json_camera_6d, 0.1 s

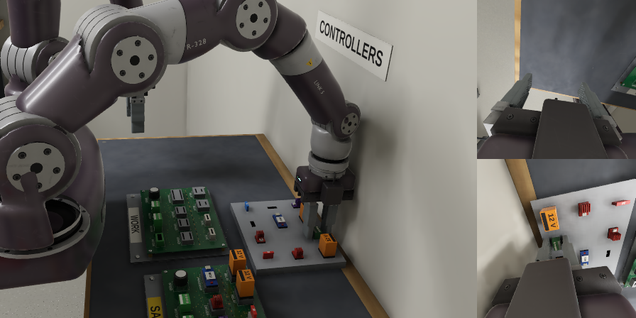R 146 130 930, -7 90 43, -97 3 -22, 25. L -244 -94 1182, -7 90 43, 29 44 -85, 94. Base. Camera 540, 7 -90 -43
{"right": {"position": [0.146, 0.130, 0.930], "rotation": [0.214, 0.435, -0.875, -0.974, 0.030, -0.224], "gripper": 0.025}, "left": {"position": [-0.244, -0.094, 1.182], "rotation": [0.954, -0.067, 0.293, 0.292, 0.435, -0.852], "gripper": 0.094}, "base": [0.000, 0.000, 0.000]}

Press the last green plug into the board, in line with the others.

{"right": {"position": [0.146, 0.130, 0.930], "rotation": [0.214, 0.435, -0.875, -0.974, 0.029, -0.224], "gripper": 0.000}, "left": {"position": [-0.244, -0.094, 1.182], "rotation": [0.954, -0.068, 0.293, 0.292, 0.436, -0.851], "gripper": 0.094}, "base": [0.000, 0.000, 0.000]}
